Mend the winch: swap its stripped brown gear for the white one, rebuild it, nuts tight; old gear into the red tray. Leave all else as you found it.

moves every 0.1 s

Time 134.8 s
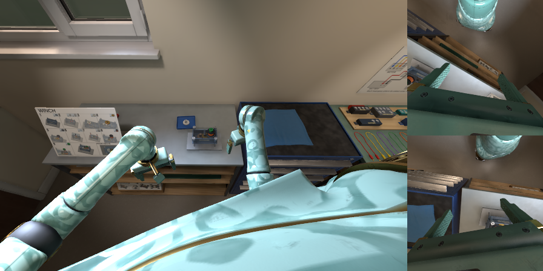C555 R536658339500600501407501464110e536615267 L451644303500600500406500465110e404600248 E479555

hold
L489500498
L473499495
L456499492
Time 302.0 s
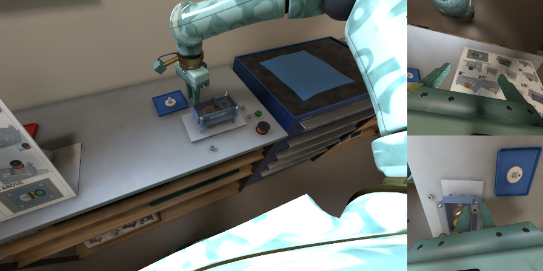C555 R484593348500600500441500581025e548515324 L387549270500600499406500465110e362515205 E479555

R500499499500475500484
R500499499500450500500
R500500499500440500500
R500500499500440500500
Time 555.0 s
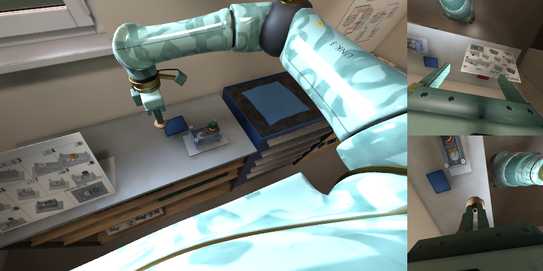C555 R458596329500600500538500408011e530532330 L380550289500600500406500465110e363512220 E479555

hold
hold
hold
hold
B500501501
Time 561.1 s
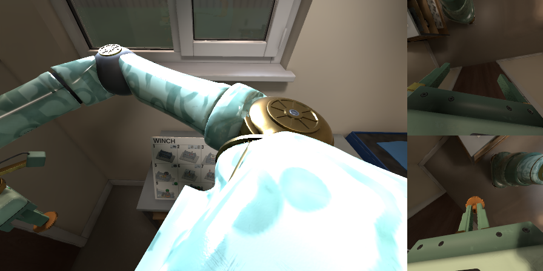C545 R399599274500600500592500461011e449536325 L372553191500600500458500409110e408515130 E434545

hold
hold
hold
hold
hold
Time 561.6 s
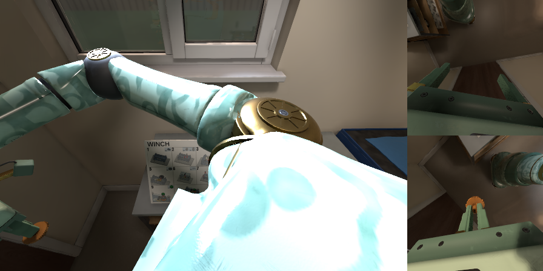C545 R398599272500600500593500464011e447536324 L373554188500600500460500408110e410515128 E433545

R512499516500501500500
R525499532500503500500
R534500544500505500500
R537500549500507499500
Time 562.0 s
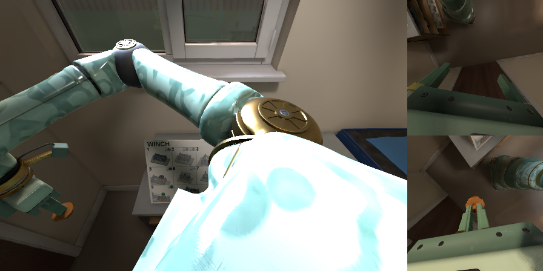C545 R408599286499600500591501459011e455535336 L373553188500600500460500408110e410515128 E433545

R538499549500509499500
R538499549500511499500
R538500550500513499500
R538500550500514499500
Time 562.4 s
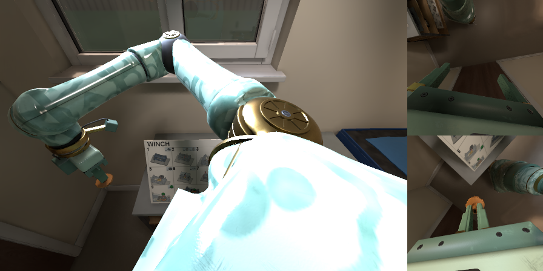C545 R422599304499600500584501446011e476534353 L373554188500600500460500408110e410515128 E433545

R539500550501516499500
R539500550501517499500
R538499550500518499500
R538499550500518499500
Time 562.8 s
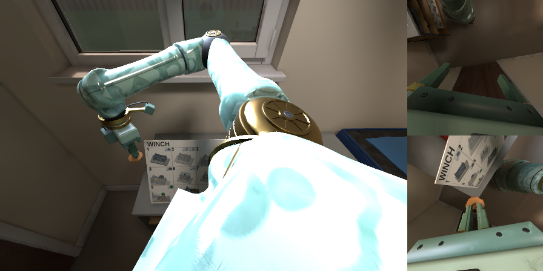C545 R440599327499600500567500425011e500536362 L373554188500600500460500408110e410515128 E433545

R539500549500518499500
R539500550501519500500
R538500550501519500500
R538500550501518499500
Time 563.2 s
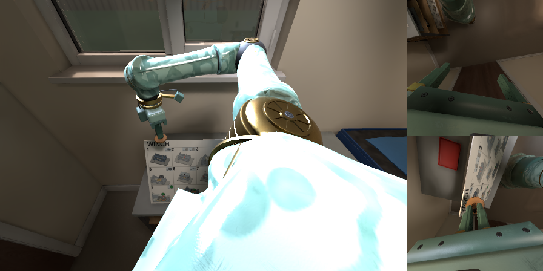C545 R454599346499600500547500412011e525540363 L373553188500600500460500408110e410515128 E433545

R538500550500518499500
R538500550500518499500
R539501550501516499500
R538504550501515500500
